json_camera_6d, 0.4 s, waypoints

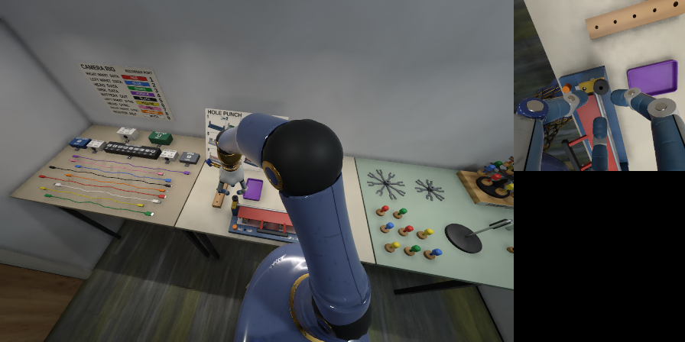R -94 73 713, -6 62 78, 81 -43 40, 32, tips 0 -24 146, 21 11 146, -20 13 147. Base. Camera 790, 0 -62 -79
{"arm": {"position": [-0.094, 0.073, 0.713], "rotation": [-0.580, -0.659, 0.479, 0.813, -0.427, 0.396], "gripper": 0.032, "thumb": [0.000, -0.024, 0.146], "index": [0.021, 0.011, 0.146], "middle": [-0.020, 0.013, 0.147]}, "base": [0.000, 0.000, 0.000]}

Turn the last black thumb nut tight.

{"arm": {"position": [-0.094, 0.045, 0.677], "rotation": [-0.580, -0.656, 0.482, 0.813, -0.428, 0.396], "gripper": 0.031, "thumb": [0.000, -0.024, 0.147], "index": [0.022, 0.011, 0.146], "middle": [-0.020, 0.013, 0.146]}, "base": [0.000, 0.000, 0.000]}
